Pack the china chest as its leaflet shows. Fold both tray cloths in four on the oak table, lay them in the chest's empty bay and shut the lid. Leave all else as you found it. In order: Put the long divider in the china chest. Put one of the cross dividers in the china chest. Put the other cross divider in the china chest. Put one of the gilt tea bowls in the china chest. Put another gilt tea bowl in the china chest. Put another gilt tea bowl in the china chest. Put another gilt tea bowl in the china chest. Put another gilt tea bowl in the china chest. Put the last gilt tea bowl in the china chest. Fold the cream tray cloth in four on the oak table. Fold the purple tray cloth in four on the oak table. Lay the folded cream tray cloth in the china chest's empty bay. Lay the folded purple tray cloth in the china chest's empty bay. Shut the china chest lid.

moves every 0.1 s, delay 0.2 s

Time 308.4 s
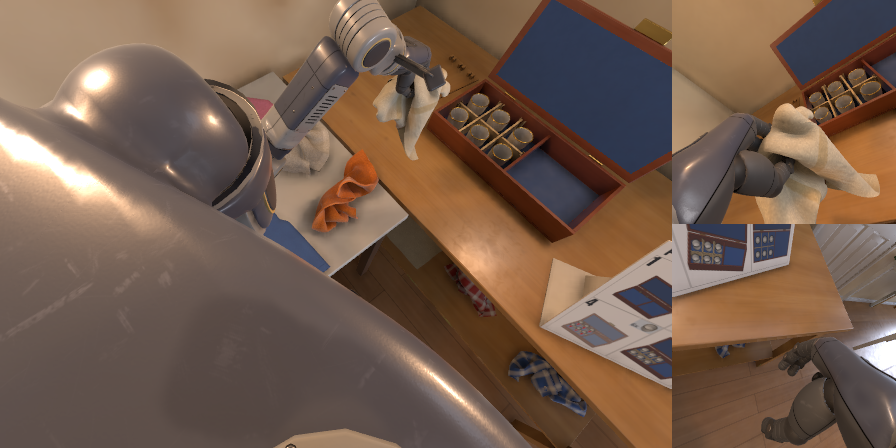C569 R630651186483599502598517488062t515508624i524585625m506585625r490540566l479539560e547630204 L538601360512598513434517427000t524446616i520428625m504453626r488448622l472398603e462612325 E544568

E492497
E468489
E435478
E404469
E386463
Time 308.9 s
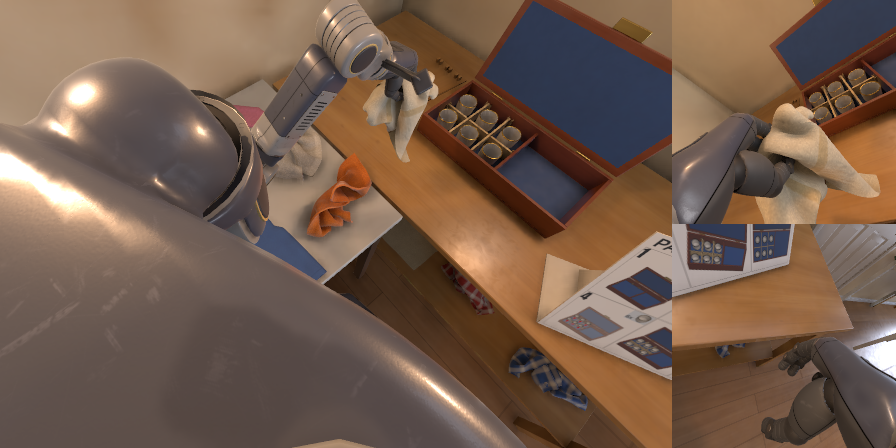C567 R634651195483599501598517496062t515508624i524585625m506585625r490540566l479539560e549630207 L529602362511598514440517422000t524446616i520428625m504453626r488448622l472398603e455612321 E540567

E386463
E404468
E437479
hold
hold
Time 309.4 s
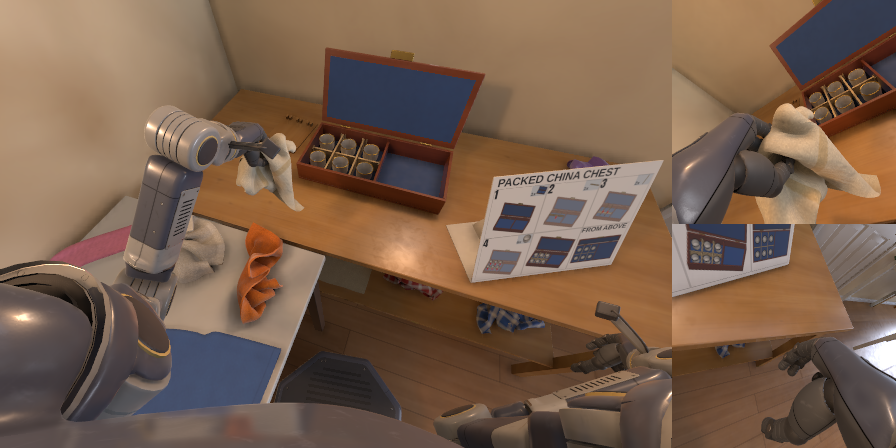C557 R633655269485599492585517549062t515508624i524585625m506585625r490540566l479539560e555634233 L455605353502598517491517402000t524446616i520428625m504453626r488448622l472398603e415616279 E507556

hold
hold
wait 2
R496497501501498500500 L504501500
R491494503501495499500t500501500m500499500 L509502501500501500500
R485491506501492499500 L517505503499502500500
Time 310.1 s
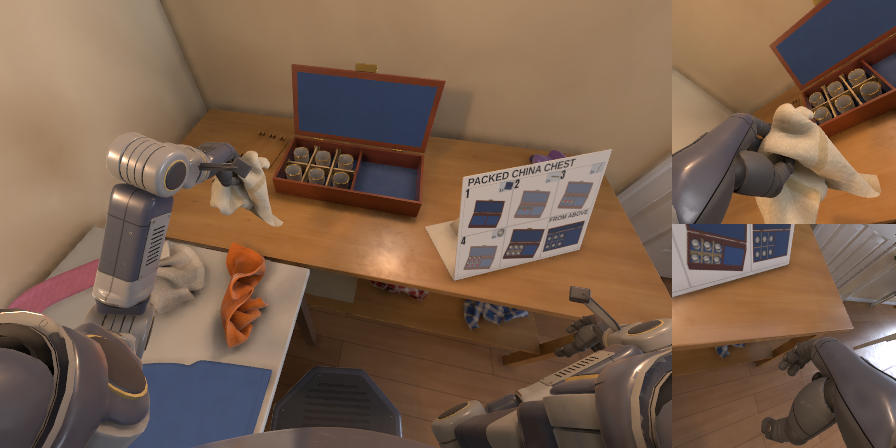C555 R630655278486599491582517555062t515508624i524585625m506585625r490540566l479539560e555634236 L446606349500598517498517402000t524446616i520428625m504453626r488448622l472398603e411616273 E503555

R479487508502489499500t500502500m500500501 L524507506499503500500
R473484511503485498500t500506500i500497500m500498500r500500499l500500499 L530509507499503500500
R469481512503483498500t500501500i500499500m500500501r499500500l500499500 L534511508498504500500
R467480512503483498500t500505500i500497500m500497500r500500499l500500499 L536511508498504500500
R468481513504483498500t500499500i500499500m500499500r500500501l501500500 L536511508498504500500e510494518
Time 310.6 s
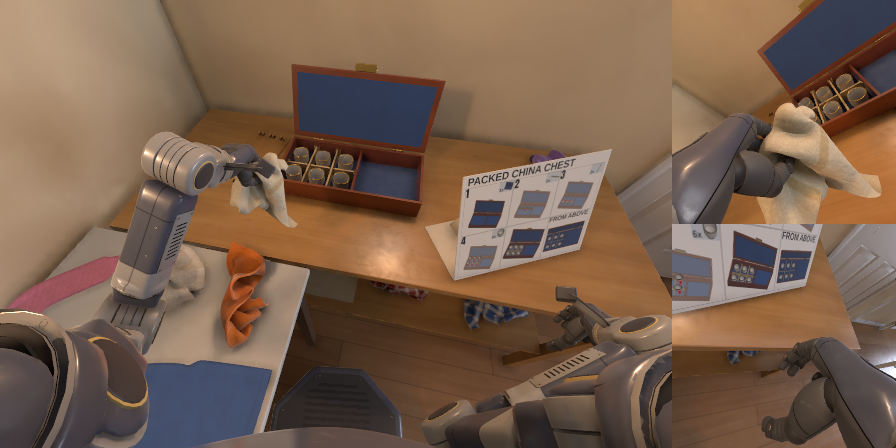C555 R620650282490599492571513570059t515510624i524585625m506585625r490540566l478539560e550634236 L457609351501599516494516401000t524446616i520428625m504453626r488448622l472398603e415616277 E503555

R469481513504482499500t500505500i500498500m500498499r500500499 L536511508498504500500
R468481512503482499500t500499500i500499500r500500501 L536510508499504500500
R468481512503483498500i500499500m500499500 L536511508499504500500
R468482513503483498500t500499500i500498500m500498500 L535511508498504500500
R467484514503483499500t500505500r500500499 L530512507499504500500
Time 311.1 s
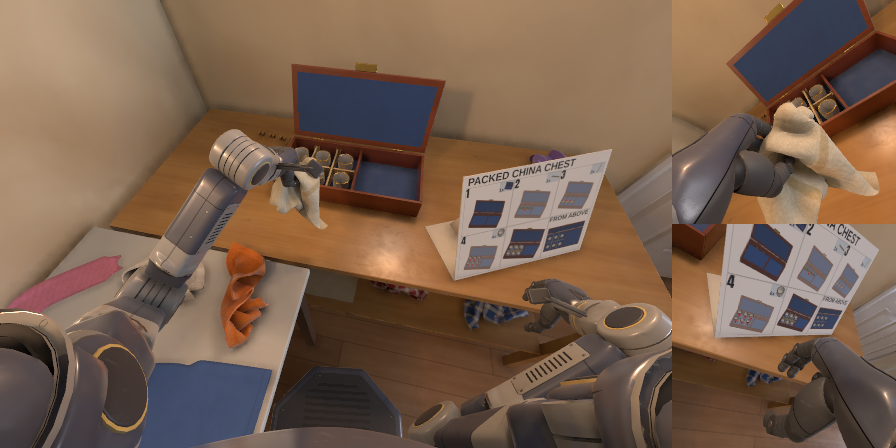C555 R603639289496600496544506590052t515514624i524582625m506582625r490540566l479539559e545633235 L477616356502599511486511402000t524446616i519428625m504453626r488448622l472398603e422613287 E503555

R467487516503483500500t500502500i500497500m500497500r500500499 L525514505499503500500
R466492519502483500500t500506500i500497500 L518518503499503500500e507500503
R464495522501482500500t501513498i500492499m500493499r500500497l500500498 L512519502499503500500
R463498523500483500500t500502500i500499500m500499500r500500501l500500501 L507521501499502500500
R464499523500483500500t500508499i500495500m500495500r500500499l500500499 L505521501499502500500
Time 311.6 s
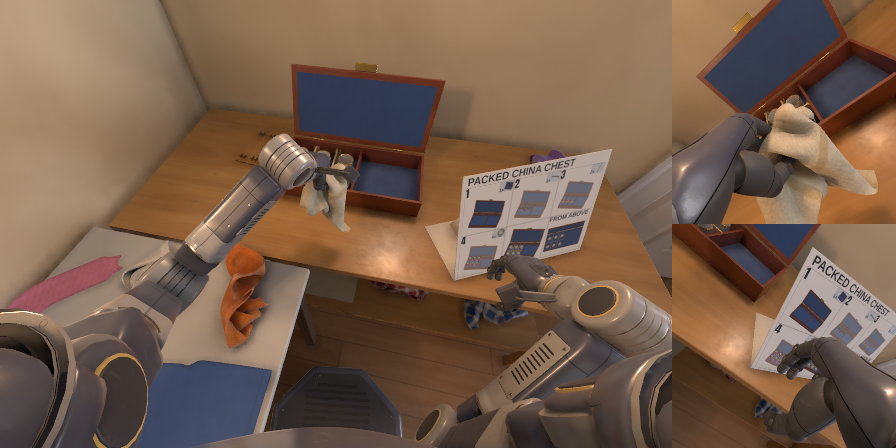C556 R584631299500600500512500599048t515516624i523579625m506579625r490540566l479539559e547634234 L493624360501600508479508402000t524446616i519428625m504453626r488448622l472398603e429612292 E503555

R466500523501484501500t499494501i500501501m500500501r500500502l500500501 L503521501499502500500
R468502522501485501500t499497500m500501500 L501521501499502500500
R471504521501487500500i500501500m500500501 L497520502499501500500
R475505520501489500500t500498500m500499500 L494521503498500501500
R478506518500490501500e521497509 L491520503
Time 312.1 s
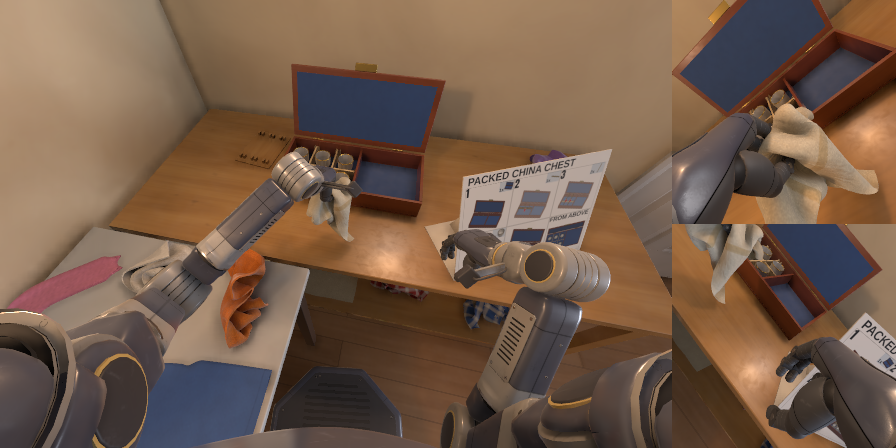C556 R565631312500600500480500598039t515521624i524575626m506575625r490540566l479539559e558634236 L496636361501600505475506403000t524446616i519428625m504453626r488448622l472398603e430615289 E503555

R480507517500491501500t500500501i500499500e520497509 L488520503499500500500
R481508517501492500500e517497510 L487520504499500500500
R481508517501492500500e515497512 L488520504498500500500
R482507516500493500500 L488520504
R483508515500493500500 L488519504499500500500e495501496
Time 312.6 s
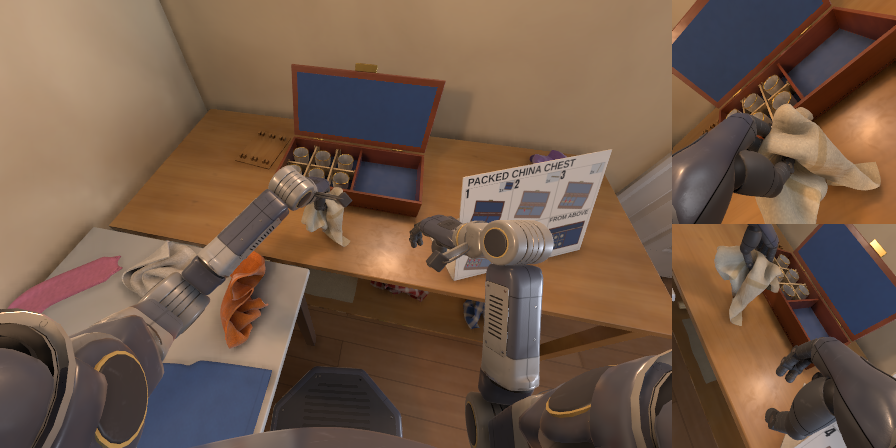C556 R552635323500600500462500592040t515519625i523574625m506575625r490540566l479539559e569633241 L490648364500600502475502403000t524446616i519428625m504453626r488448622l472398603e429618284 E503555

R485508513501494501500 L487518503
R488508511501495501500 L487518503
R489508509501495500500 L487518502
R490508508501496500500 L488516502
R492508508500497500500 L489515502
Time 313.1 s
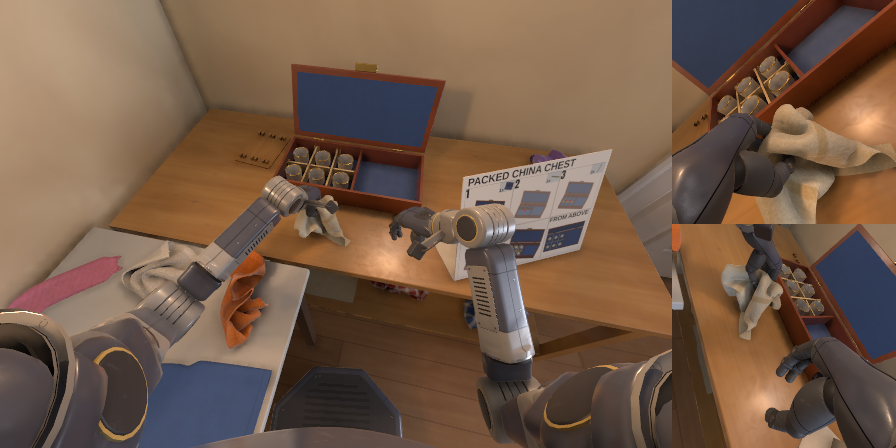C556 R543640331500600500450500587040t515519625i523574625m506575625r490540566l479539559e575631248 L484659366500600500475500403000t524446616i519428625m504453626r488448622l472398603e427620280 E503555

R493507506500497500500 L491513502
R495504504 L493509501500500501500
R497502502501499500500 L495505500
hold
hold
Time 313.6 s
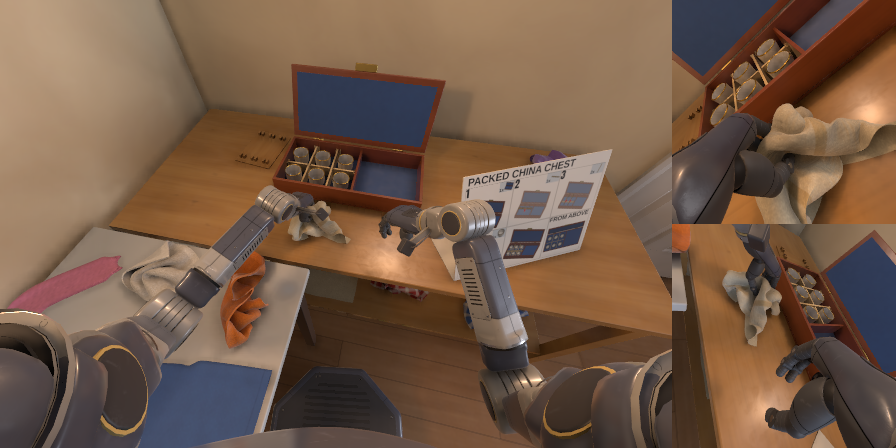C556 R539644335500600500445500584040t515519625i523574625m506575625r490540566l479539559e576630251 L478667367500600500475500403000t524446616i519428625m504453626r488448622l472398603e427621278 E503555

hold
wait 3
L501499499
hold
hold
hold
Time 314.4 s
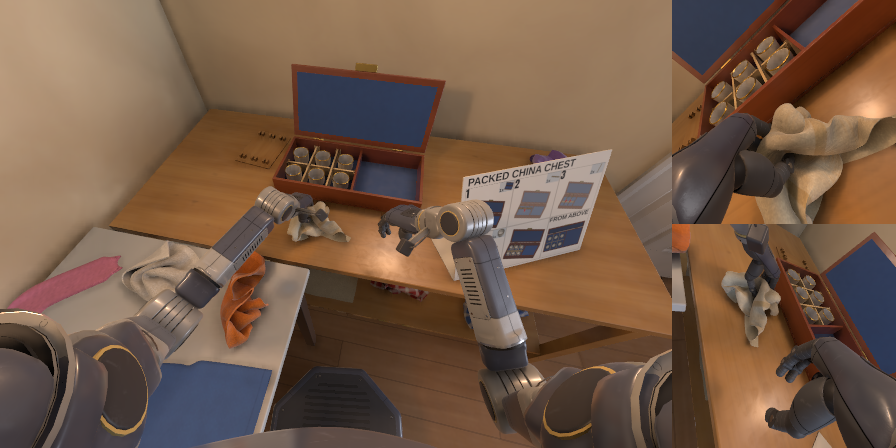C556 R539644336500600501445500583040t515519625i523574625m506575625r490540566l479539559e576630251 L478668368500600500475500403000t524446616i519428625m504453626r488448622l472398603e427621278 E503555

hold
Lt496488493i501510498m501508494r500497500l500502501
Lt493508503i501502500m500490500r500490501l500507504
Lt492534508i501493500m500475501r499478501l500512505
Lt492543508i501489501m500469501r500477500l500514505
Lt494542505i501489501m501471500r500483500l501511503
Lt498520501m502484499r501489499
Lt499505500i500499500m502493499r500493499
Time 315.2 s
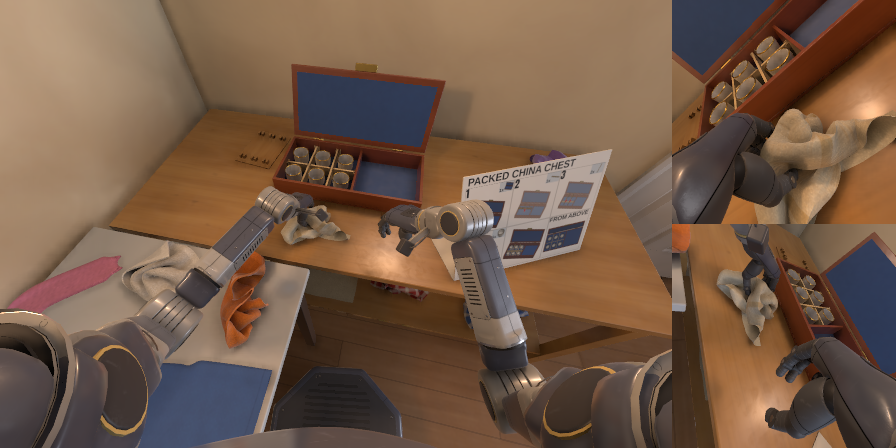C556 R539644336500600500445500583040t515519625i523574625m506575625r490540566l479539559e576630251 L478668368500600500475500403029t517472624i520423625m503432626r487429623l472409608e427621278 E503555

Lm501499500
hold
hold
L499496500i500499500r500499500
L499492500t500501500i500498500m500498500r500498500l500498500
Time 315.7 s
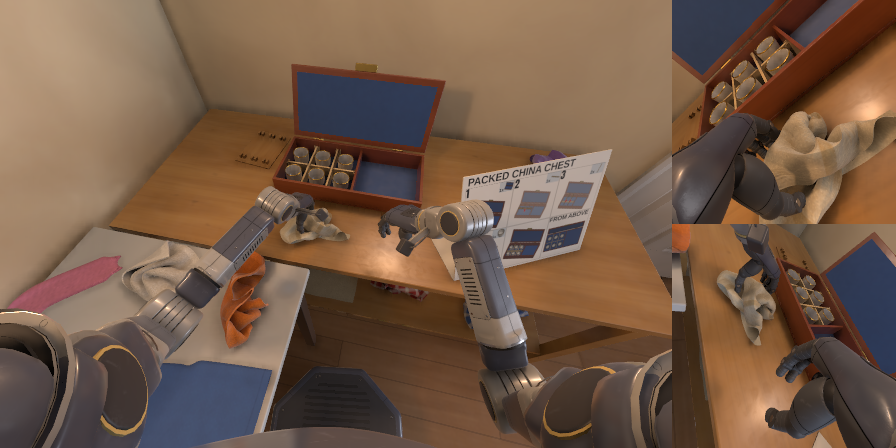C556 R539644336500600500445500583040t515519625i523574625m506575625r490540566l479539559e576630251 L478668368500600500475500403058t515490625i521417626m504417626r487417621l473414609e427621278 E503555

L498486499
L497482498t500503500i500497500m500497500r500497500
L496478499l500498500
L495475499t500503500i500497500m500497500r500497500e492493507
L492474498500501499500l500498500
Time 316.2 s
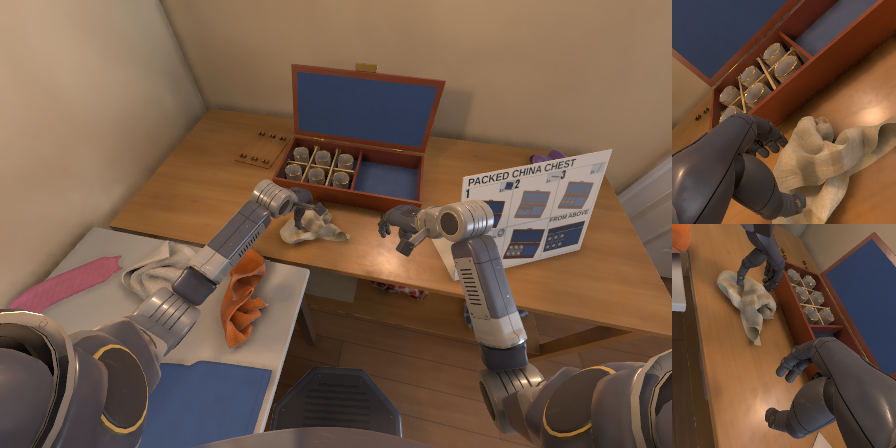C556 R539644336500600500445500583040t515519625i523574625m506575625r490540566l479539559e576630251 L477661368500600500475500403062t515491625i521415626m504415626r487414621l473412609e426621278 E503555

L487474497500503498500t500502500r500498500
L479475496500505497500l500499500
L472476496500506496500
L467478495500508494500
L464478494500509494500
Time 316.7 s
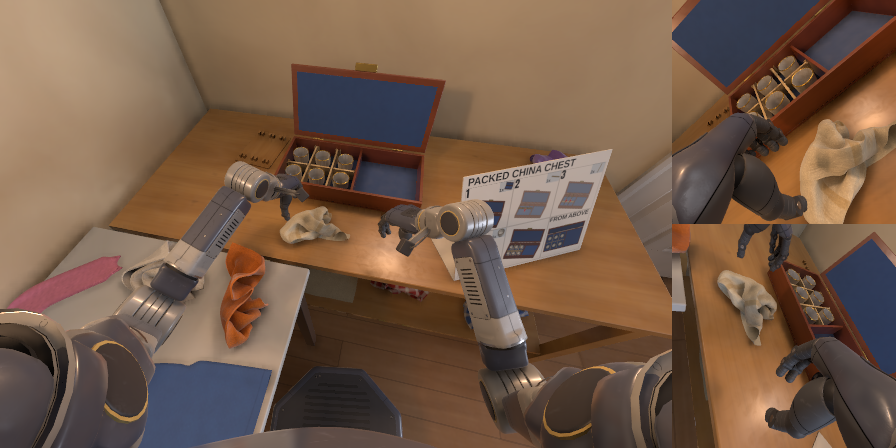C556 R539644336500600500445500583040t515519625i523574625m506575625r490540566l479539559e576630251 L469647367503600500470501405067t515494625i521412626m504412626r487411621l472411609e420618278 E503555

L463478494500509494500
L465478494500509494500e481490494
L468481495500508495500
L472483496500507495500
L481488496500505496500
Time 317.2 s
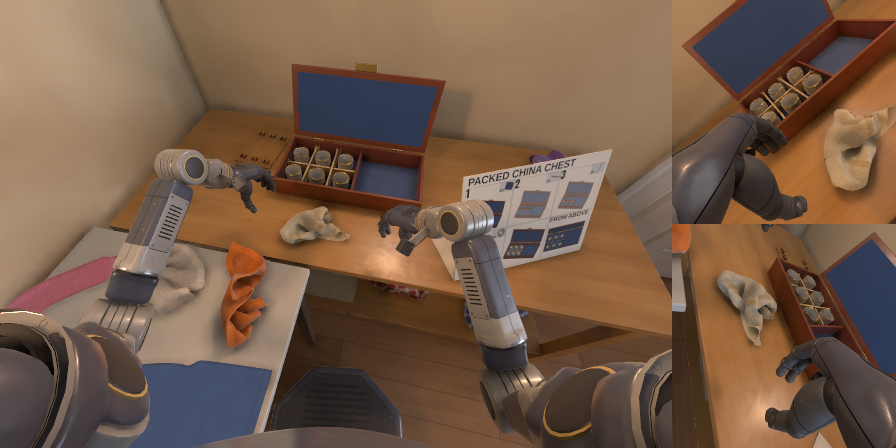C556 R539644336500600501445500583040t515519625i523574625m506575625r490540566l479539559e576630251 L450635364515599500455506411067t515494625i521412626m504412626r487411621l472410609e410615273 E503555

L489492497500503498500
L495496498
hold
hold
hold
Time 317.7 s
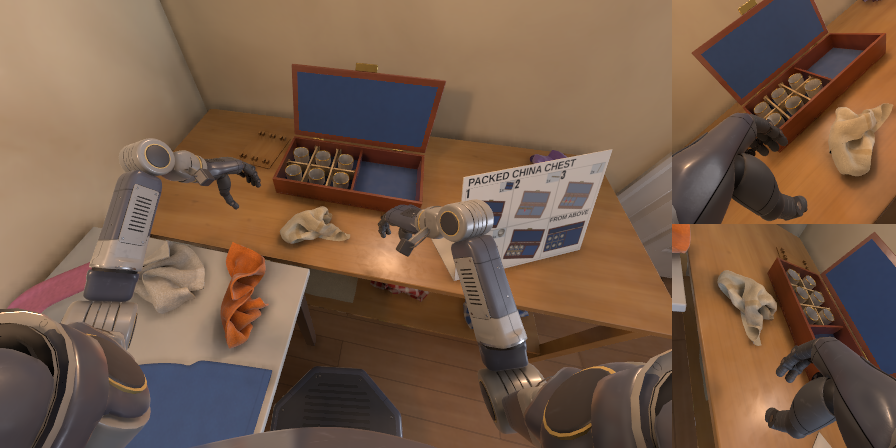C556 R539644336500600500445500583040t515519625i523574625m506575625r490540566l479539559e576630251 L442630363519598499449509414067t515494625i521412626m504412626r487411621l472410609e406612272 E503555

hold
hold
L501500499
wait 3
R498501501499501501500
R495503503499504502500m500499500
R491505507499507504500
R488506510499509505500t500501499i500499500
R485508512499511506500
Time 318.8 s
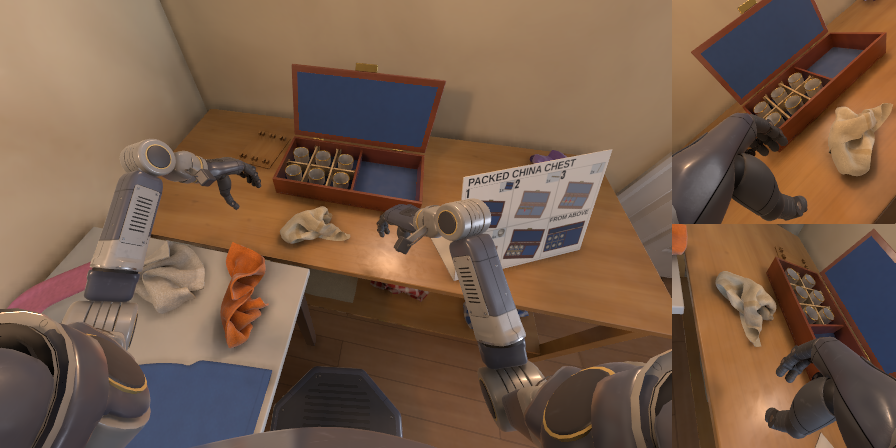C556 R538645337499600499447500585040t515519625i523574625m506574625r490540566l479539559e576630252 L443631363519598499449509414067t515494625i521412626m504412626r487411621l472410609e407613272 E503555

R482510514499513507500
R481510514498514507500
R481510514498514507500i500499500
R481510514499514508500t500504500i500497500m500498500r500500499
R481510514499514508500t500501500i500499500m500499500r499500500
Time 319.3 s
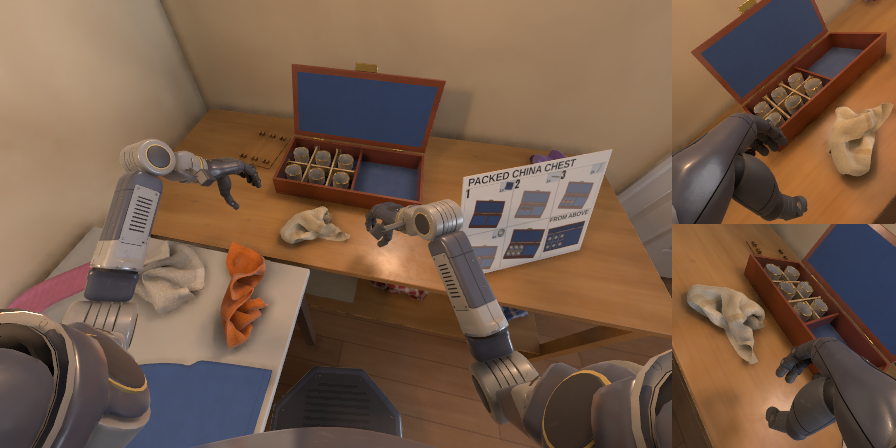C556 R528650344487599498467498594038t515520624i523573625m506574625r490540566l479539559e574630255 L443631363519598499449509414067t515494625i521412626m504412626r487411621l472410609e407613272 E503555

R481510514499513507500t500504500i500498500m500498500r500500499
R482510514499513507500t500499500i500501500m500500501r500500501
R484509512499513507500m500500501
R486507510499511506500m501500500
R490505507499507504500m500500499
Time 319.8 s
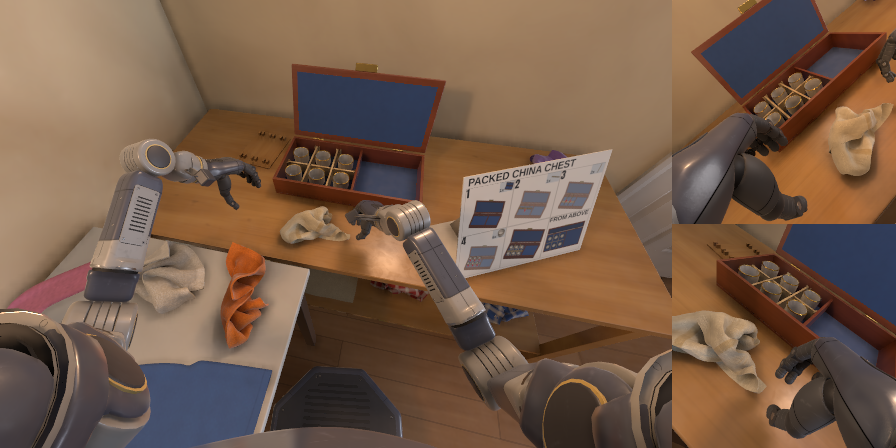C556 R517656353472596500493498600033t515523624i523571625m506572625r490540566l479539559e571629260 L443631363519598499449509414067t515494625i521412626m504412626r487411621l472410609e407613272 E503555

R494503504499504503500
hold
R500500499500501500500
hold
hold
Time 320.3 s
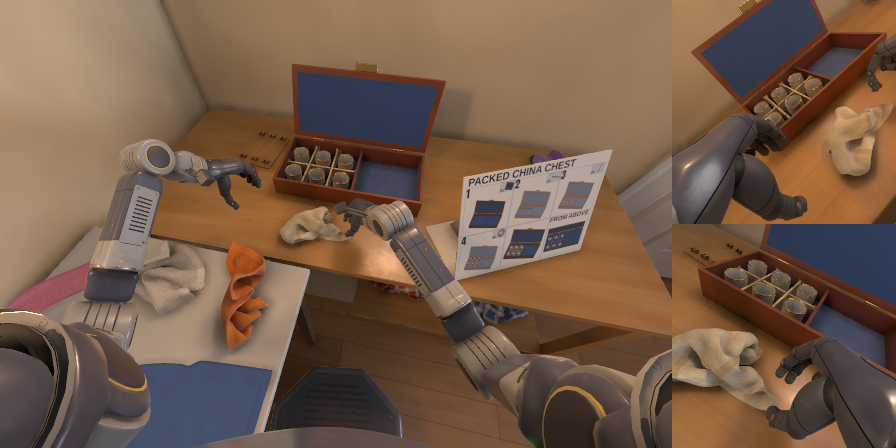C556 R511659356466594502505500600036t515522624i523572625m506572625r490540567l479539559e569628263 L443631363519598499449509414067t515494625i521412626m504412626r487411621l472410609e407613272 E503555

R501499499
hold
R502499499
hold
hold
hold
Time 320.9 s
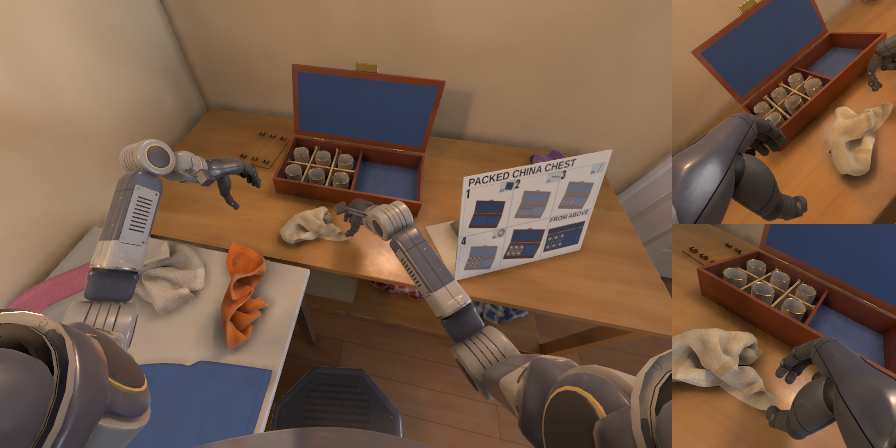C556 R512658356466594502506500600036t515522624i523572625m506572625r490540567l479539559e569628263 L443631363519598498449509414067t515494625i521412626m504412626r487411621l472410609e407613272 E503555

R499503499
R498508500t500499500i500501500m500501500
R496513500
R495516501
R494517501t500499500i500501500m500501500
R494516501e501498503
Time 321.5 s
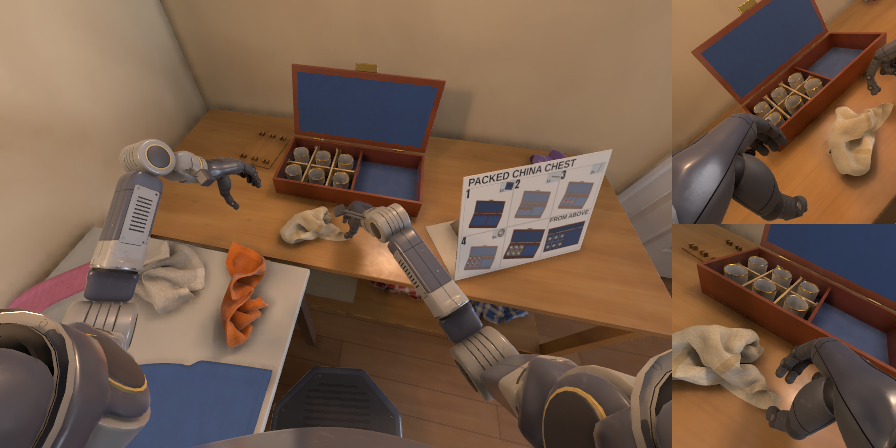C556 R510662357466594502506500600037t515521624i523573626m506573625r490540567l479539559e568629263 L443631363519598499449509414067t515494625i521412626m504412626r487411621l472410609e407613272 E503555

R496513500
R498509501
R498505500
R500501499
hold
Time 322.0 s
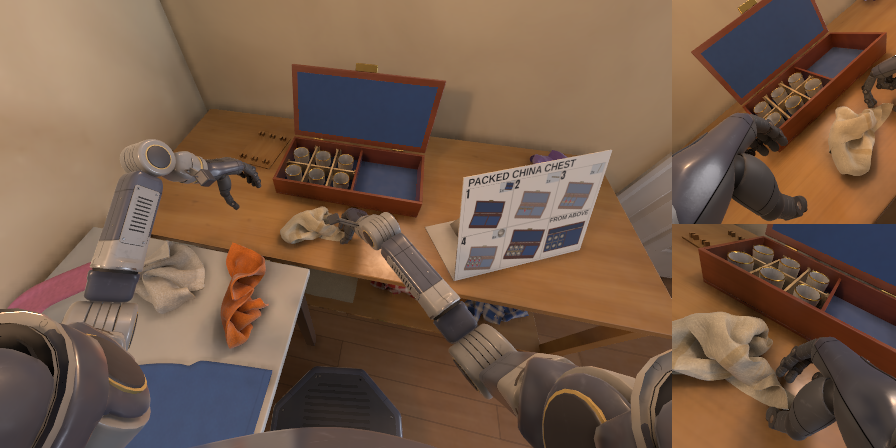C556 R507670358466594502506500600038t515520624i524574626m506574625r490540567l479539559e568628264 L443631363519598499449509414067t515494625i521412626m504412626r487411621l472410609e407613272 E503555

hold
Rt500503500i500495500m500496500
Rt500504500
Ri500495500m500496500
Rt500504501i500494500m500496501
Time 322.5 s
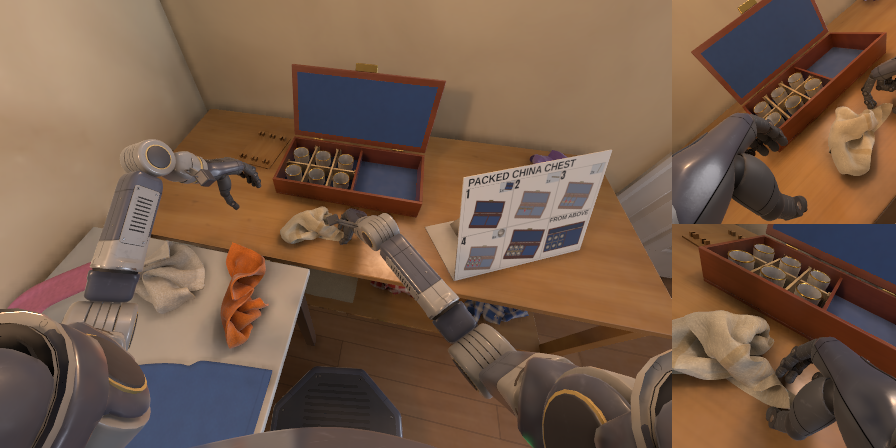C556 R507671358466594502506500600035t515521624i524572626m506572625r490540567l479539559e567628264 L443631363519598499449509414067t515494625i521412626m504412626r487411621l472410609e407613272 E503555

Ri500494500m500496501
Rt500504500i500494500m500495500
Rt500506500i500494500m500494500
Rt500506500i500494500m500494500
Rt500505500i500494500m500494500
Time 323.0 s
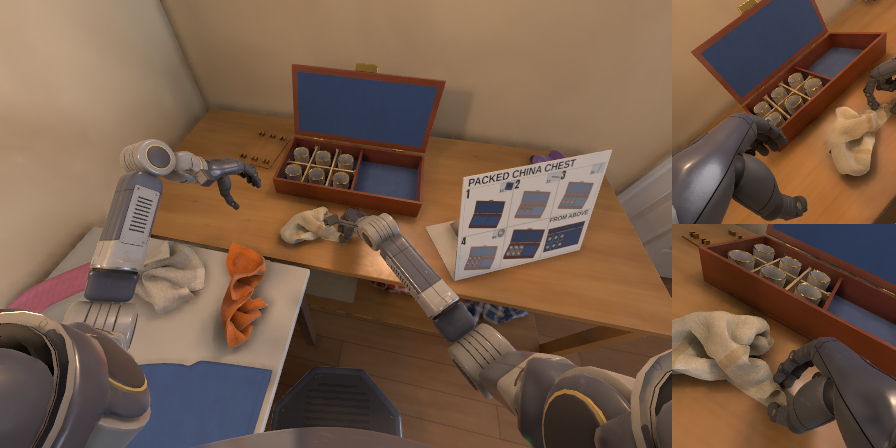C556 R507671358466594502506500600022t515527625i524563626m506566626r490540567l479539559e567628264 L443631363519598499449509414067t515494625i521412626m504412626r487411621l472410609e407613272 E503555

Rt500505500i500494500m500494500
Rt500506500i500494500m500494500
Ri500494500m500494500
Rt500506499i500493499m500494499
Rt500506499i500493498m500494499
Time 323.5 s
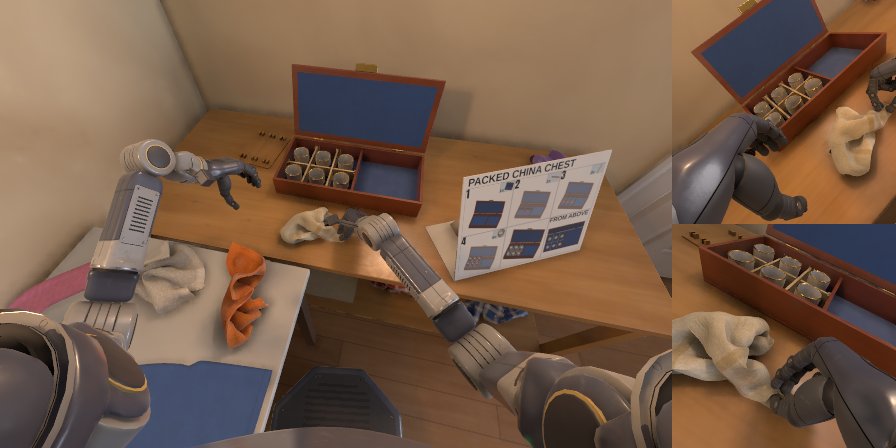C556 R507671358466594502506500600005t515535625i524554626m506556626r490540567l479539559e567628264 L443631363519598499449509414067t515494625i521412626m504412626r487411621l472410609e407613272 E503555

Rt500506500m500494500
Rm500494500
Rt500507498i498497499m500496498r500500499
Rt502520493i497491497m499490495r500500497l500500498
Rt503530486i495486494m498486491
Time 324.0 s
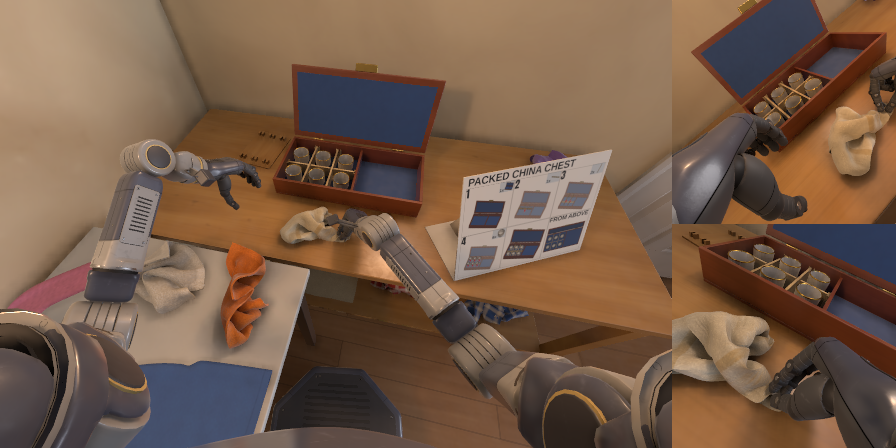C556 R507671358466594502506500600000t515537626i525549625m507551627r490540567l479539559e567628264 L443631363519598499449509414067t515494625i521412626m504412626r487411621l472410609e407613272 E503555

Rt504532485i495485493m498485491r500500497l501500497
Rm498485491r500500497
Ri497488494r500500497l501501498
Rt504527487r500500497l500500498
Rr500500497l500500498
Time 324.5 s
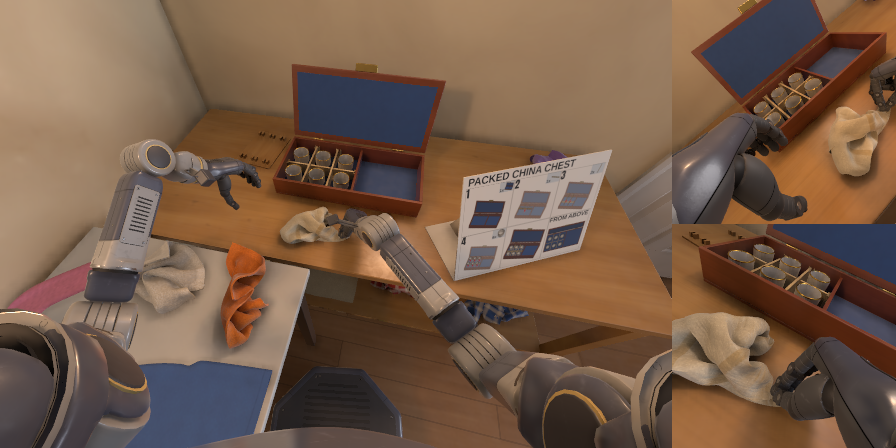C556 R507671358466594502506500600000t514543624i521546624m506549625r490540562l479539556e567628264 L443631363519598499449509414067t515494625i521412626m504412626r487411621l472410609e407613272 E503555

Ri495490495l500500498
Rr500501497l500501498
Rr500500498
R501499499t503518492i498493497m500491494r500500501l501500500
Rt502504498i501503500m500500498l501499504
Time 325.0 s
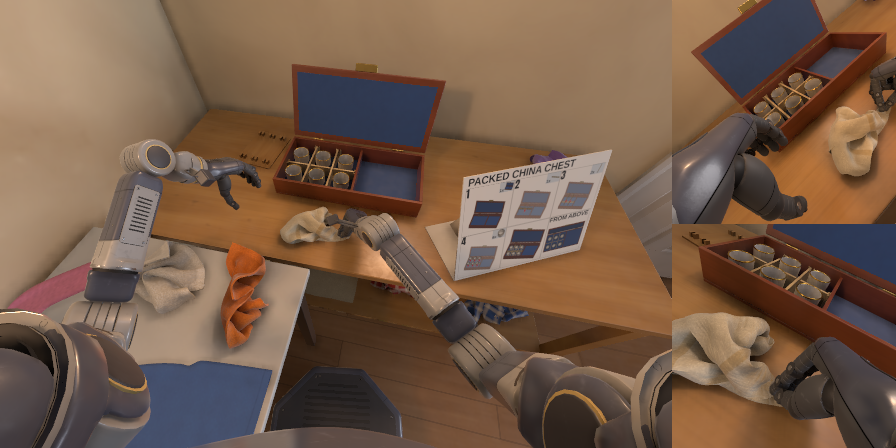C556 R507671358466594502506500600000t514545623i522547625m505549625r490540558l479540553e567628264 L443631363519598499449509414067t515494625i521412626m504412626r487411621l472410609e407613272 E503555

R501499499t501495501i501508501m501506500r500500505l500499503
Rt500493501i501510501m500506500r500500504l500499503
Rt500491502i500505500m500505500r500499503
Rt499491501i500503500m500505500r500500502l500500502
R500498499t500496500m500503500r500500502l500500502
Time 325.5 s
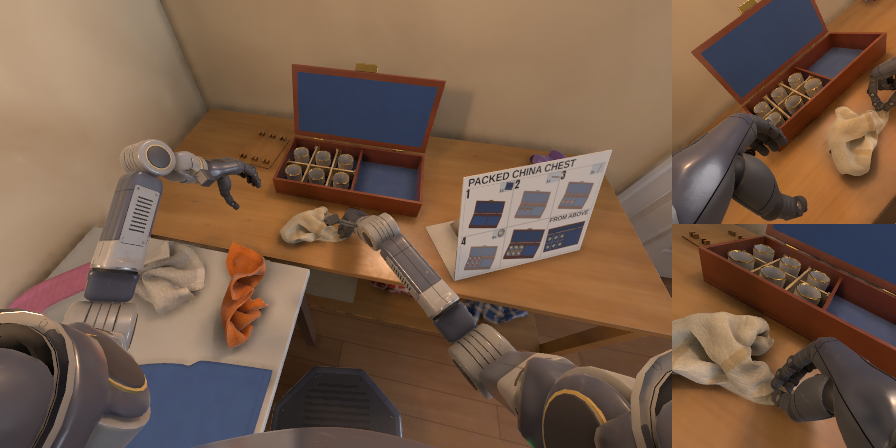C556 R507671358466594502506500600000t515540624i524556626m506555625r490540563l479539556e567628264 L443631363519598499449509414067t515494625i521412626m504412626r487411621l472410609e407613272 E503555

R501497499t500497500i500503500m500504500
R501497499t500498500i500503500r500500502l500500502
R501498499t500497500i500504500m500503500r500501501
R500498499t500497500i500504500m500503500
R500497500t500497500i500504500m500503500
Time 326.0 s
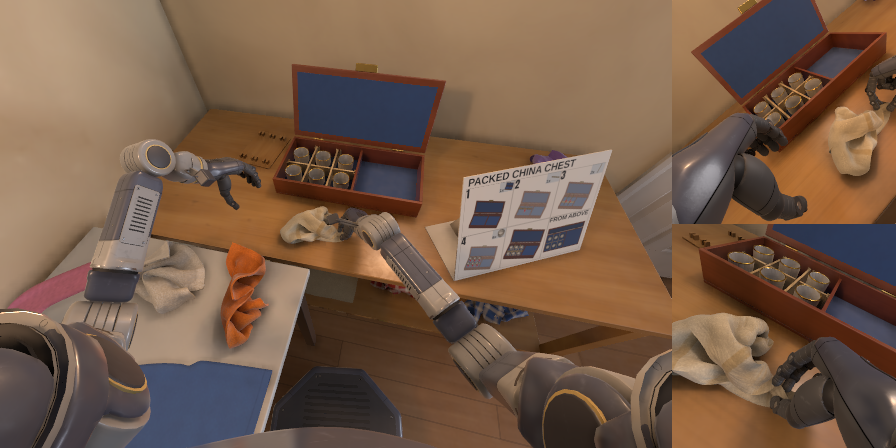C556 R507670357466594502506500600011t515534624i524560626m506560625r491540565l479539559e567628264 L443631363519598499449509414067t515494625i521412626m504412626r487411621l472410609e407613272 E503555

R501497500t500496500i500504500m500504500
R501497499i500503500
Rt500495500i500504500m500504500
R501498499m500503500
R501497499t500495500i500505500m500505500
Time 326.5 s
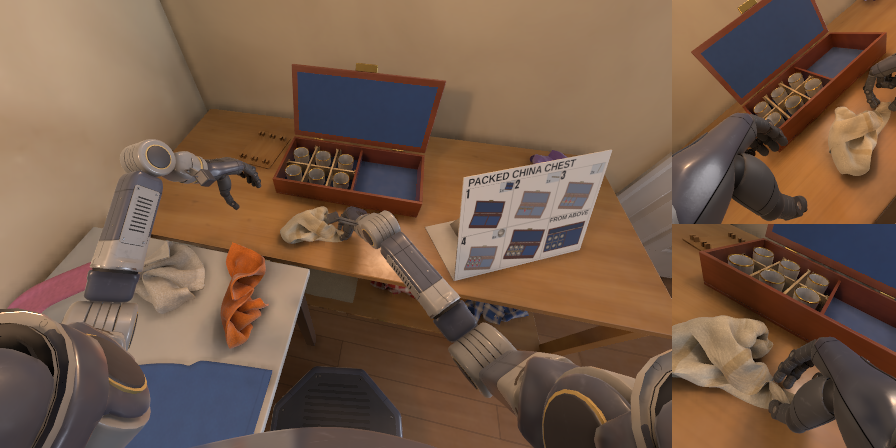C556 R507669358466594502506500600021t515529624i524565626m506565625r491540566l478539559e568628265 L443631363519598499449509414067t515494625i521412626m504412626r487411621l472410609e407613272 E503555

R501497499i500503500m500503500
R500498499t500495500i500505500m500505500
R500497499i500503500
Rt500496500i500504500m500504500
R501498499
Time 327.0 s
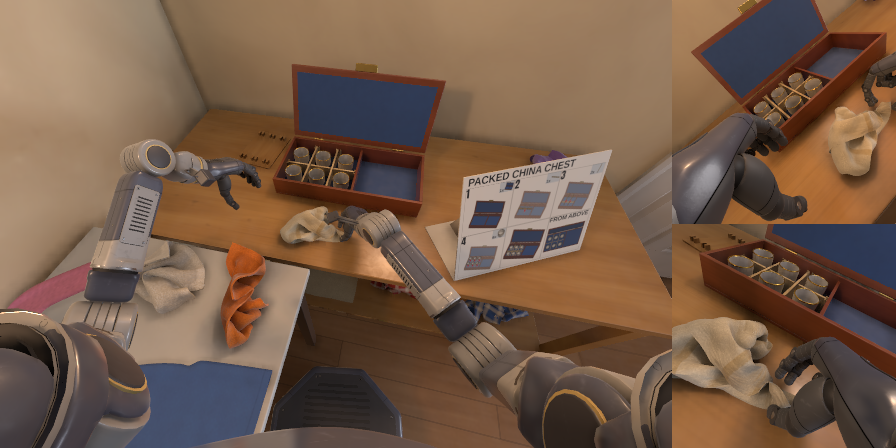C556 R507668358466594502506500600034t515522624i524571626m506571625r491540566l478539559e568628265 L443631363519598499449509414067t515494625i521412626m504412626r487411621l472410609e407613272 E503555

hold
hold
hold
R500500498500500497500
R500500497500500493500
R500500497500500489500
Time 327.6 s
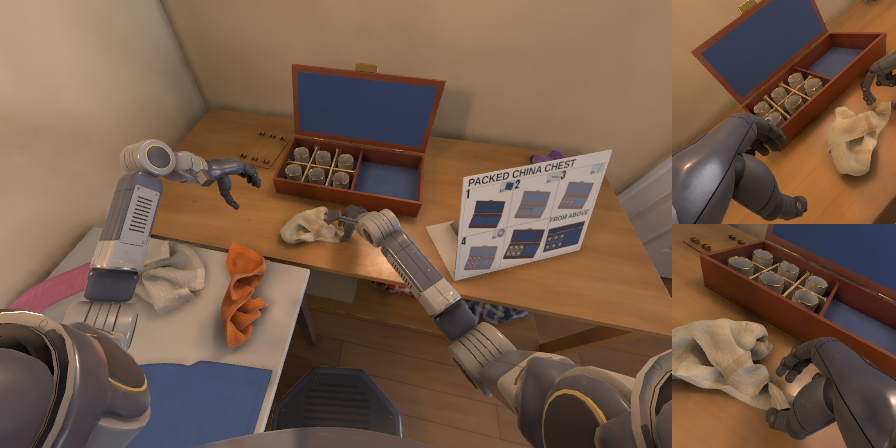C556 R507667358466594502506500600040t514520624i524574626m506574625r491540566l478539559e568628265 L443631363519598499449509414067t515494625i521412626m504412626r487411621l472410609e407613272 E503555

R499500497500500486500t501499500i500501500m500501500
R499501496500500484500
R499501496500500485500
R500502497500500489500
R501505498500500492500
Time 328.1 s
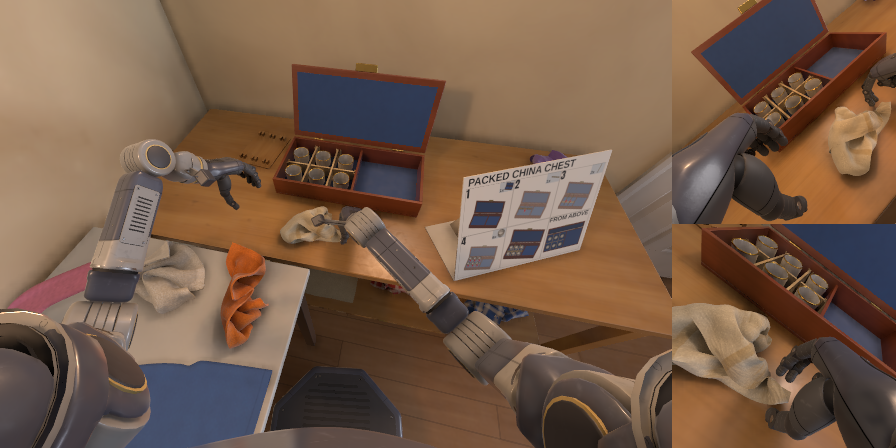C556 R508668356487599502506499600041t515519624i524575626m506575625r491540566l478539559e565626270 L443631363519598499449509414067t515494625i521412626m504412626r487411621l472410609e407613272 E503555

R501507498
R500508498
R500507499
R501505499
hold
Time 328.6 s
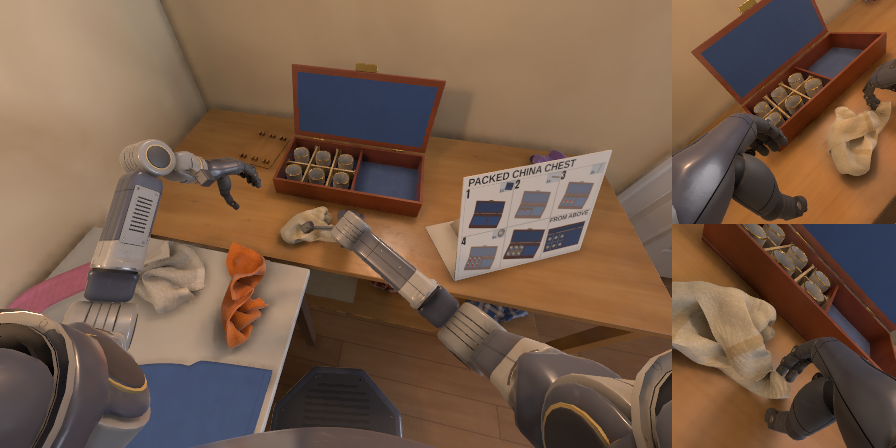C556 R508671356500600502506498600041t515519624i524575626m506575625r491540566l478539559e563625273 L443631363519598499449509414067t515494625i521412626m504412626r487411621l472410609e407613272 E503555

R501500499
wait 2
Rt500503500i500498500m500499500
Rt501512498i499493499m500495499r499500499l500500499
Rt501522495i499488498m500490497r500500497l501500497
Rt502527492i499486497m499487496r500500497
Rt501517495i499491498m500491498r500500497l501501497
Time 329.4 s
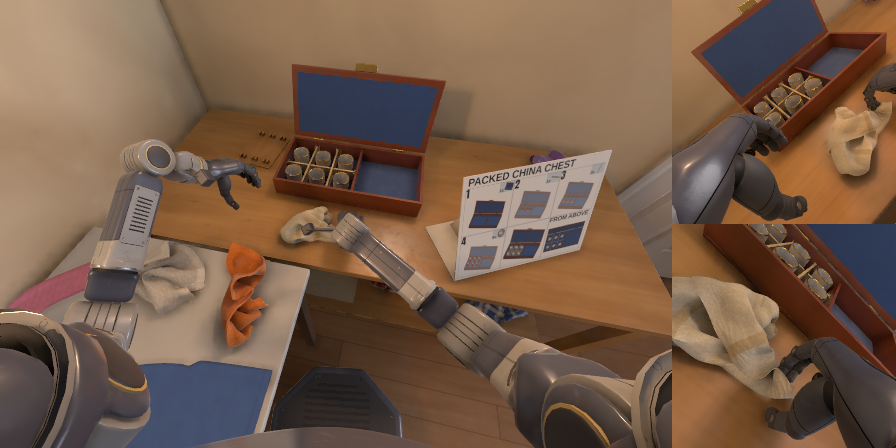C556 R508673356500600502506498600037t515522624i524573625m506574625r490540566l478539559e563625272 L443631363519598499449509414067t515494625i521412626m504412626r487411621l472410609e407613272 E503555

Rt500507499i500494499m500494500r500500497l501500498
Rt500506499i499494499m500494500l500500498
Rt500504499r500500497l500500498
Rt501509497i499492498m500493498l500500498
Rm500494498r500501497l500501498
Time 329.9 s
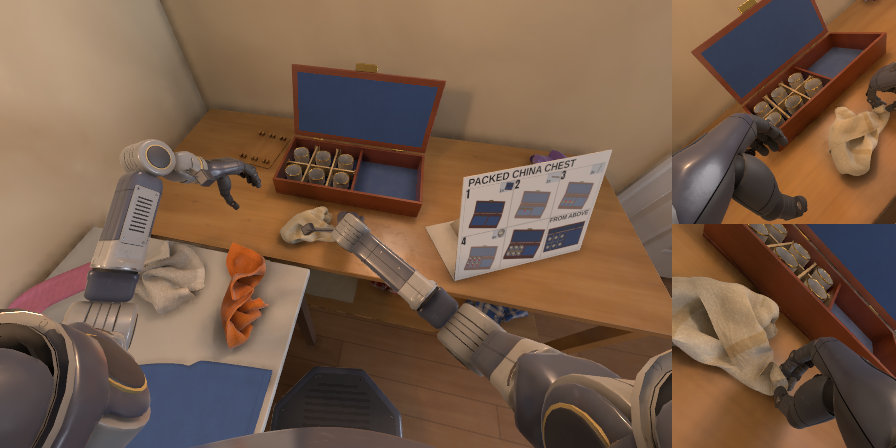C556 R508673356500600502506498600000t517545619i523559623m506560622r490540561l479540555e563625272 L443631363519598499449509414067t515494625i521412626m504412626r487411621l472410609e407613272 E503555

Rt501507498i500493498m500496499l500501498
Rt500503500i500494499m500498500r500501498l500501498
Rt499499502i500496500m500500501r499501498
Rt499496502i500497500m500500501l500501499
Rt499495502r499501499
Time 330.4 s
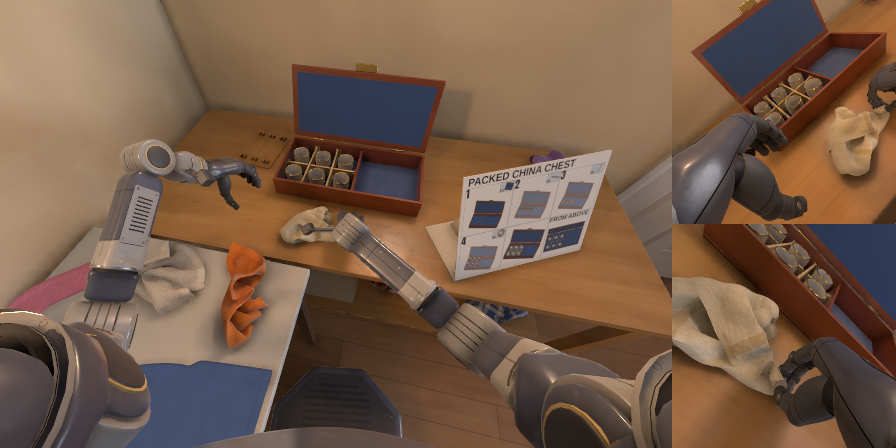C556 R508673356500600502506498600000t517546620i523559624m506557623r491541557l479541552e563625272 L443631363519598499449509414067t515494625i521412626m504412626r487411621l472410609e407613272 E503555

Rt499495502i500498500r500501501l500500501
R501500499t499498501i500498500m500499500r500500502l501499502
Rt500508497i499494498m500495498
Rt502519492i498489496m499490496
Rt502520490i498488495m499490495r500501499l500501499
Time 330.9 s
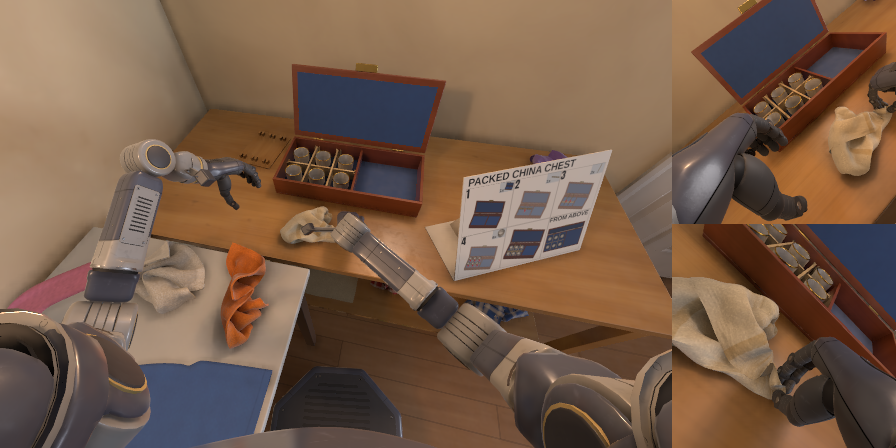C556 R508673356500600502506498600000t516541622i523557625m506557624r490542558l478541553e563625272 L443631363519598499449509414067t515494625i521412626m504412626r487411621l472410609e407613272 E503555

Rt503519491r500501498
hold
Rm500493497l500500499
Rt502518492
hold
Ri497488495m500492496r500501499
Rt502518491
R501498499
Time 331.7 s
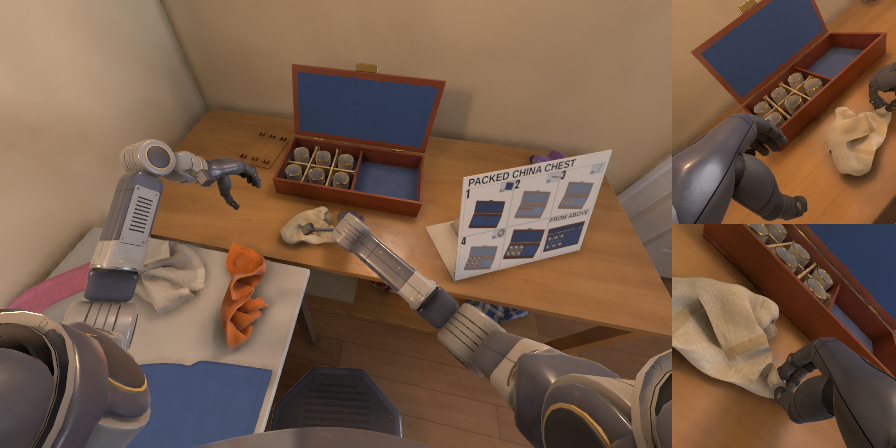C556 R508673356500600502506498600000t516546621i524556624m506553623r490543556l478541551e563625272 L443631363519598499449509414067t515494625i521412626m504412626r487411621l472410609e407613272 E503555

R501495499i497487495
R501491499
R501488499
R502485499t502519491
R503483498501500501500e505498503
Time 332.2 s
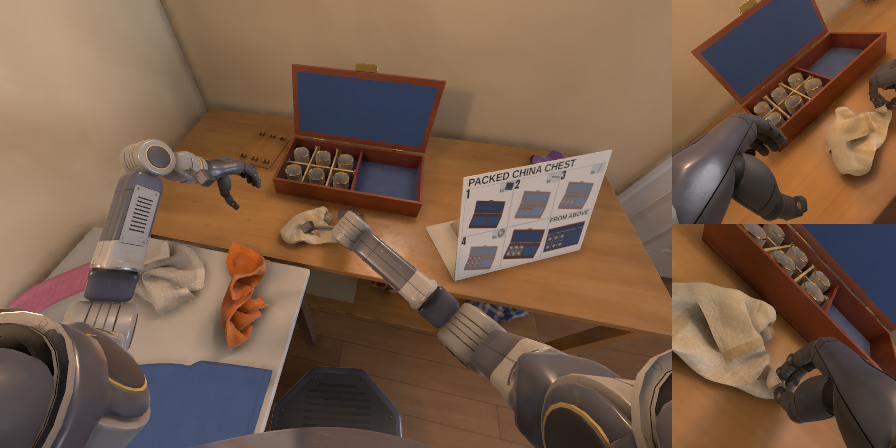C556 R508670356500600502506498600000t516546621i524555625m506553623r490543556l478541551e563625272 L443631363519598498449509414067t515494625i521412626m504412626r487411621l472410609e407613272 E503555

R506481497501500503500
R510480496501500504500m499491496
R513480494501500506500
R516479494502500507500i496487495
R518478494502500508500
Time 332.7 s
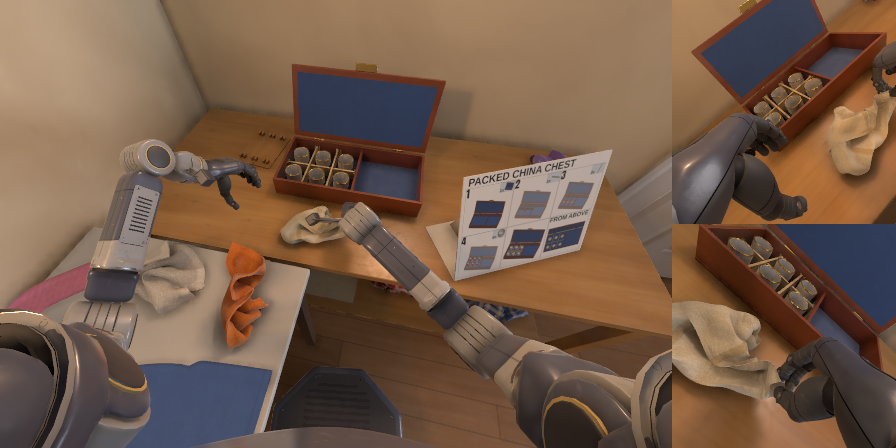C556 R511660354495600503506497600000t516546622i524555625m506553623r490543556l478541551e566625271 L443631363519598498449509414067t515494625i521412626m504412626r487411621l472410609e407613272 E503555

R517478493502500508500t502520490
R517478493502501508500i498486494
R518478493502501508500
R518479493502500508500m499491495
R517479493502500507500
